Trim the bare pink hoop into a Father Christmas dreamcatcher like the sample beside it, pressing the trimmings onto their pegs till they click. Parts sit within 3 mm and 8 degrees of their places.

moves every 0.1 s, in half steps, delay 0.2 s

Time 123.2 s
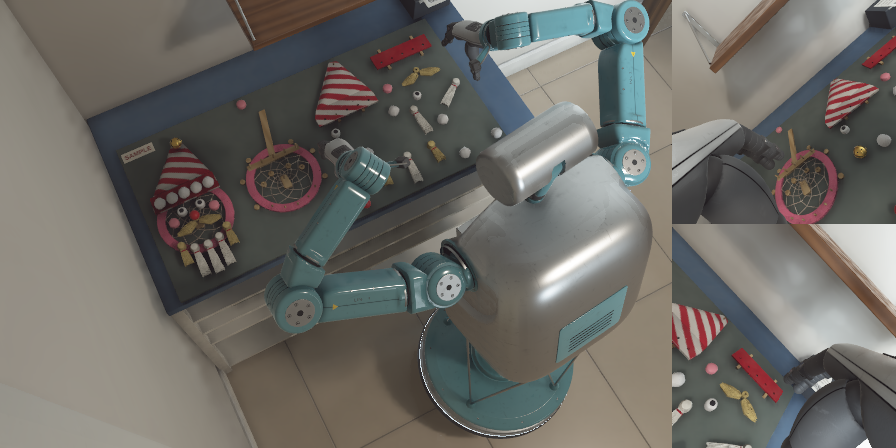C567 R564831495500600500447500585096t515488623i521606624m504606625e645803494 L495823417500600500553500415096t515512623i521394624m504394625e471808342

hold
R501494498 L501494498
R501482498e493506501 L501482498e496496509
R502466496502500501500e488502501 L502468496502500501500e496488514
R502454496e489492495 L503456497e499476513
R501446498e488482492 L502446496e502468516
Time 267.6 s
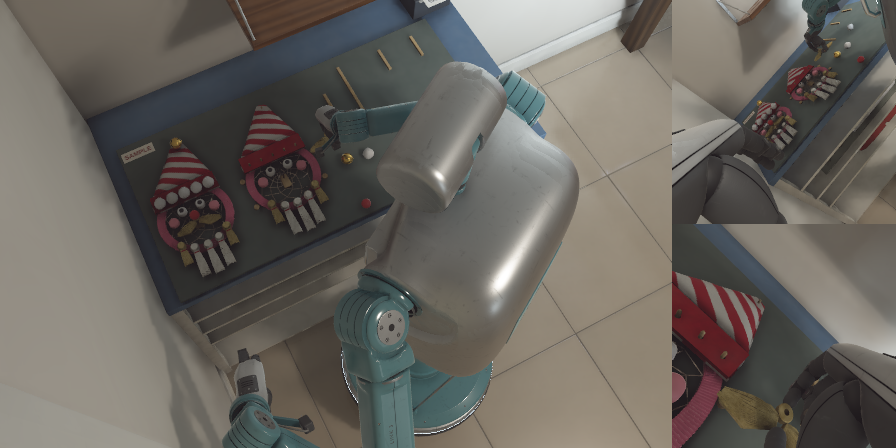C567 R483876468501600500455500589012t517527607i517565608m506544565e566831462 L456819304500600500529500404096t515512623i521394624m504394625e515810259

R420502425
R427504433
R449514453
R472520474
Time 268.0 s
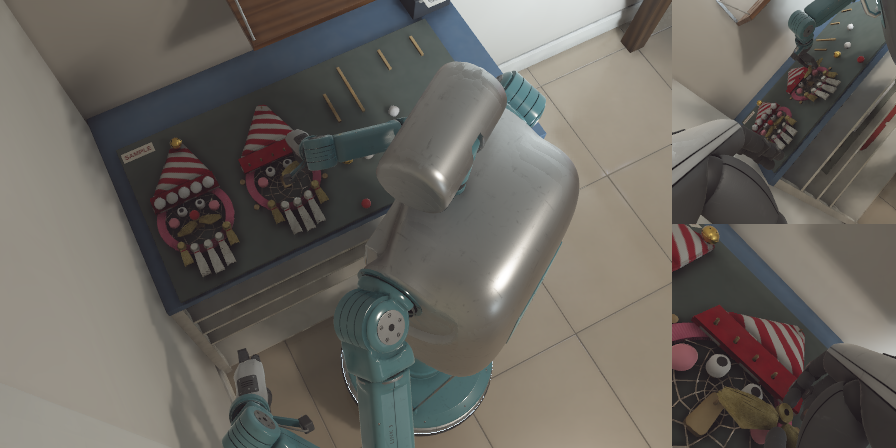C567 R466877452501600501455500589012t517527607i517565608m506544565e547833451 L456819304500600500529500404096t515512623i521394624m504394625e515810259

R491516490
hold
hold
hold
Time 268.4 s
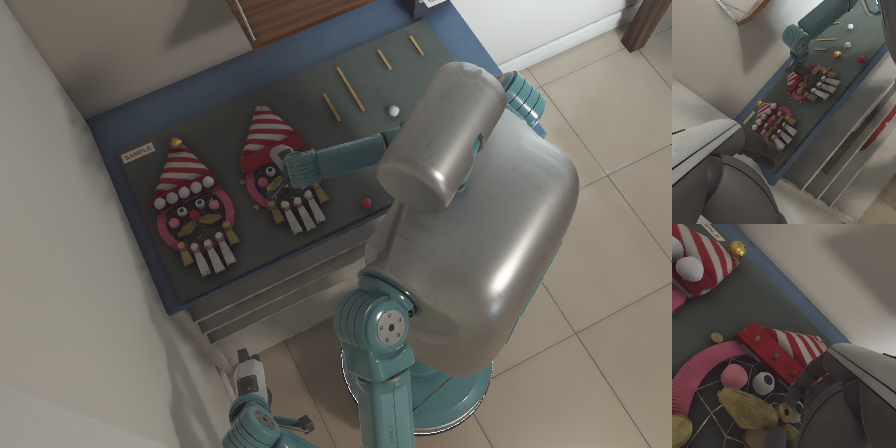C567 R458880445501600501455500589012t517527607i517565608m506544565e540832444 L456819304500600500529500404096t515512623i521394624m504394625e515810259

R497506501499500497500
R497510503497498497500
R497516503497498497500
R499522502
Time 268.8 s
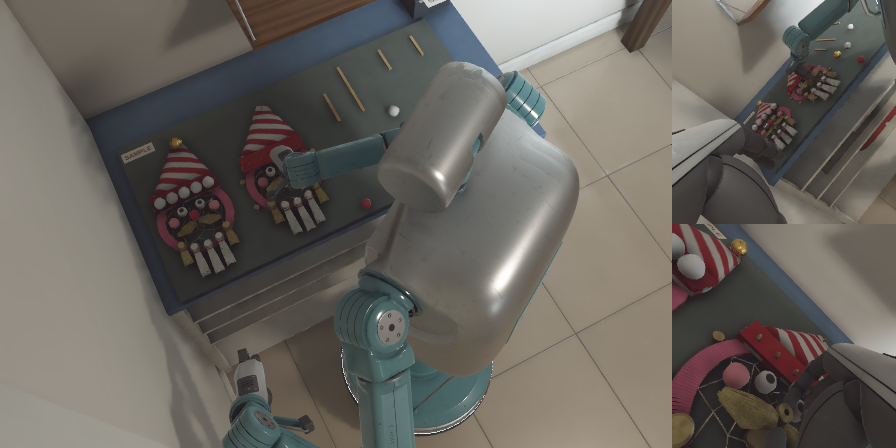C567 R458881445502600500455501589012t517527607i517565608m506544565e539832444 L456819304500600500529500404096t515512623i521394624m504394625e515810259

R500522500
R500520500
R500512500
hold
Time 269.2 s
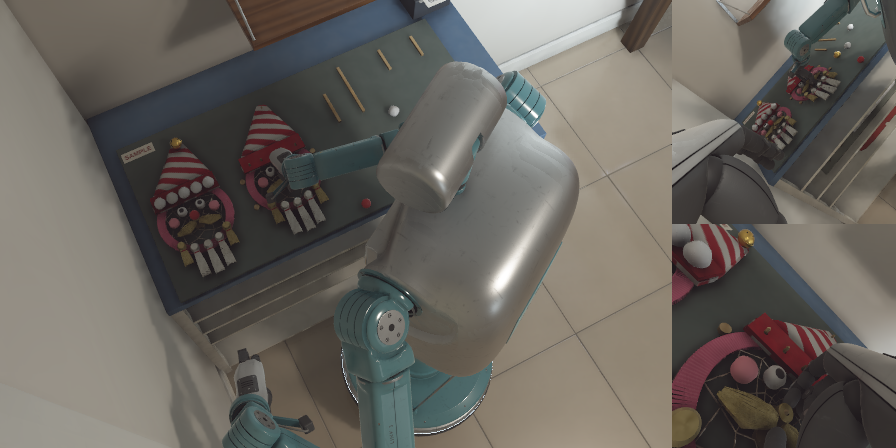C567 R458885446503600499454502589012t517527607i517565608m506544565e539832444 L456819304500600500529500404096t515512623i521394624m504394625e515810259

hold
R500502500i500497499m500501499
Rt500501500i500499500m500501500
Rt500499500i500501500m500499500
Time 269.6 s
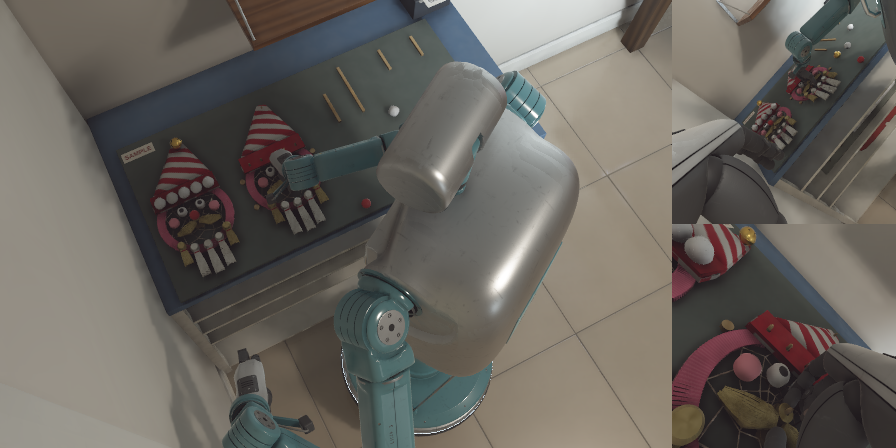C567 R458886446503600499454502589012t517527607i517565608m506544565e539832443 L456819304500600500529500404096t515512623i521394624m504394625e515810259

Rt500498500i500501500m500499501
Rt500497500i500502500
Rt500497500i500502500
Rt499494500i499506500m500500501
Rt497491500i499508499m500500505
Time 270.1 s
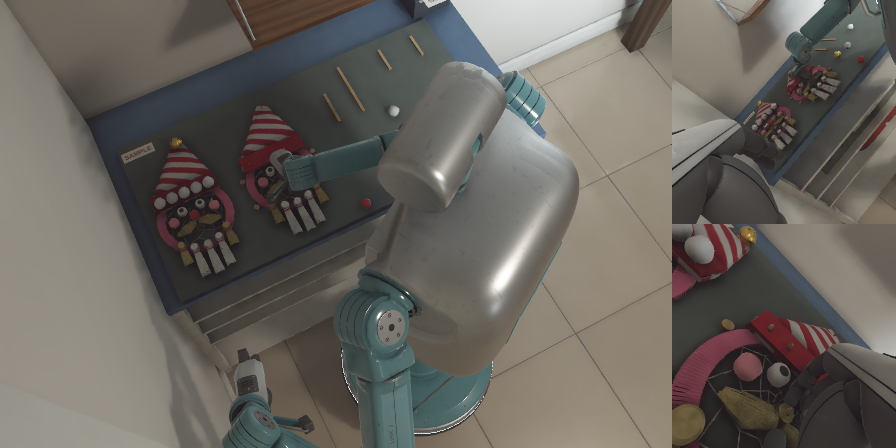C567 R458886446503600499454502589016t517525607i517567608m506543565e539832443 L456819304500600500529500404096t515512623i521394624m504394625e515810259

Rt499494500i499506500m500500506
Rm500500506
R500498500t501501500i500501500m500501505
R500488500m500501505
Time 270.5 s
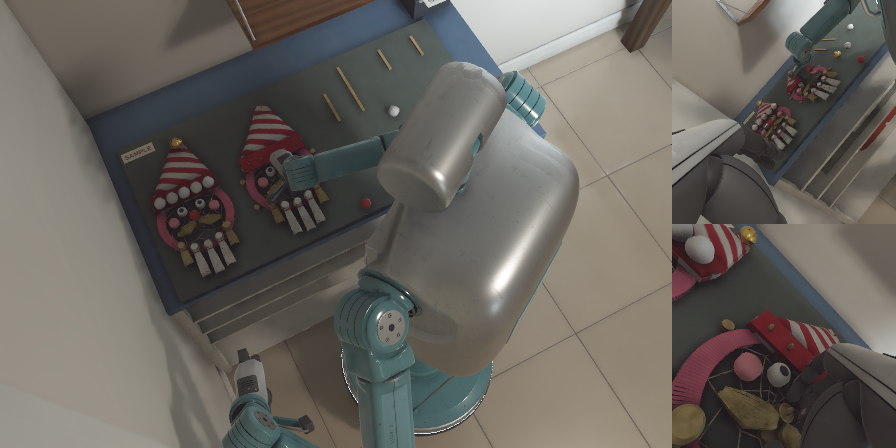C567 R458886446503600499454502589027t516517607i516575608m506543570e539832443 L456819304500600500529500404096t515512623i521394624m504394625e515810259

R500476500m500501504
R500462500m500500501
R500456500m500500499e497494516
R499462502
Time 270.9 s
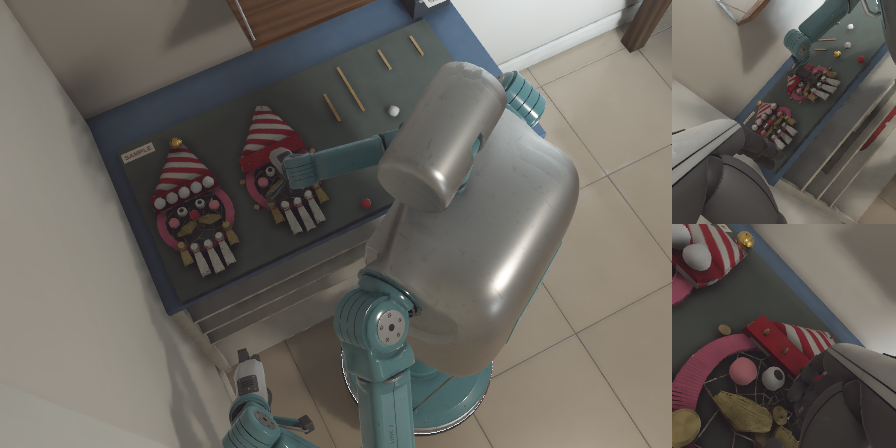C567 R458883446503600499454502589027t516518607i516575607m506544576e539832444 L456819304500600500529500404096t515512623i521394624m504394625e515810259

R499472502m500500499
R500486500
hold
hold
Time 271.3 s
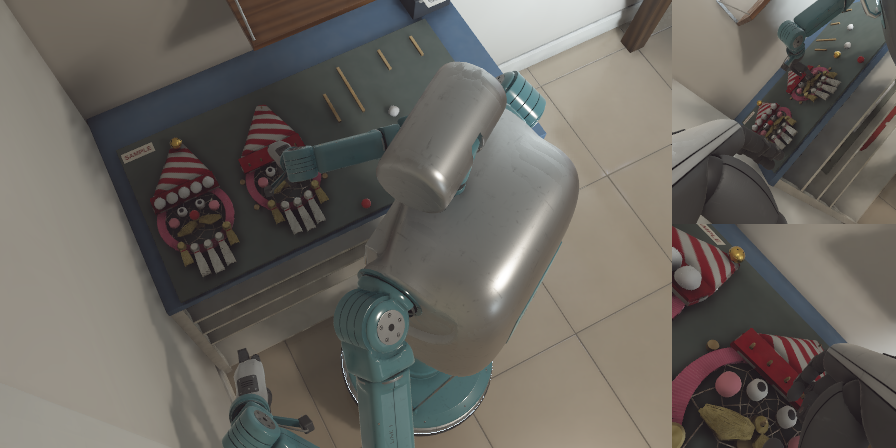C567 R458875446503600499454502589027t516518607i516575607m506544575e538831446 L456819304500600500529500404096t515512623i521394624m504394625e515810259

R500488500
R500478500
R500482500
hold
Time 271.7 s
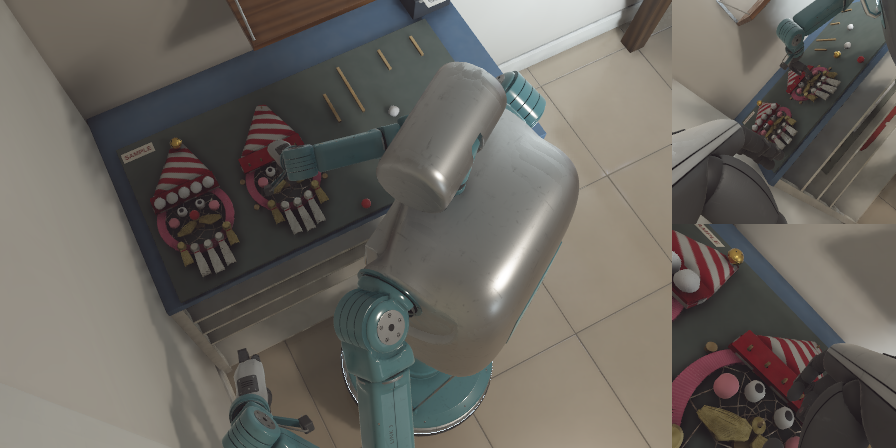C567 R458874446503600499454502589027t516518607i516575607m506544575e538831446 L456819304500600500529500404096t515512623i521394624m504394625e515810259

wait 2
Rt500500501i500501502
Rt501496508i500507510m499500511
Rt501486516i502519517m498513534
Rt501476515i504525513m499544547
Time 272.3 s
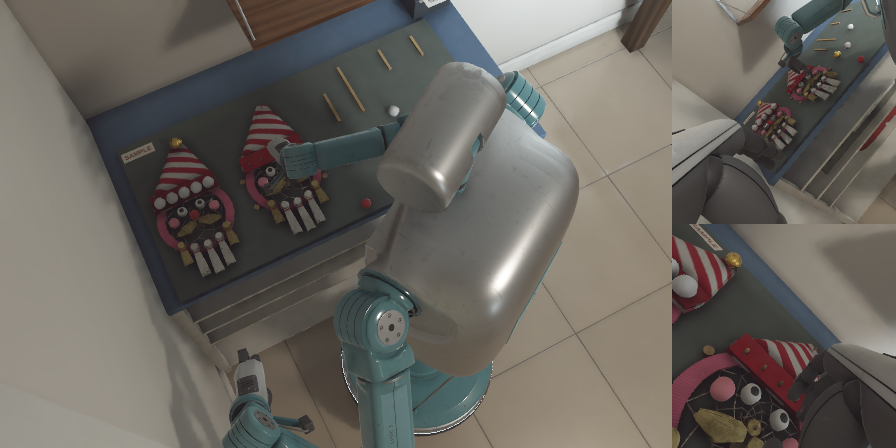C567 R458872446503600499454502589027t516518608i516576609m506544575e538831446 L456819304500600500529500404096t515512623i521394624m504394625e515810259

Rt498476507i507520505m501558536
Rt498484500i506509500m502546515
Ri504503500m502525501
hold
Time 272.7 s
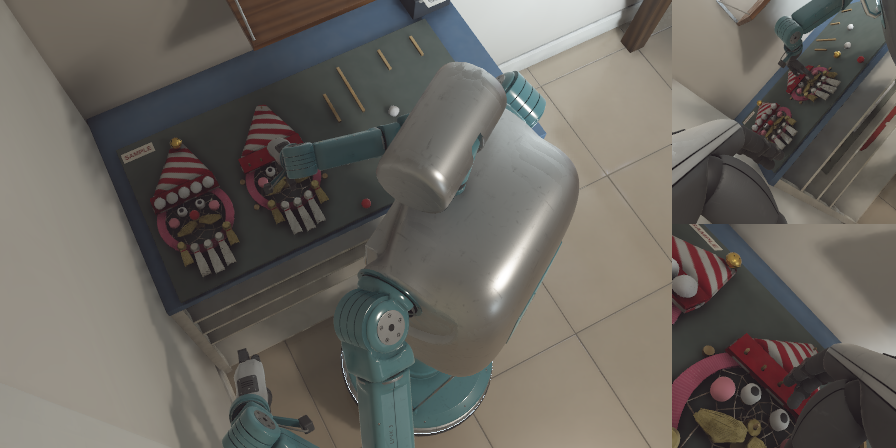C567 R458872446503600499454502589082t517495624i520603625m505582624e538831446 L456819304500600500529500404096t515512623i521394624m504394625e515810259

hold
Rt500499500m500501500
Rt500501501i500498501m500499500
R505494498500496500500t500513502i500491501m500493500
R516484494500488500500t500517502i500486501m500488500
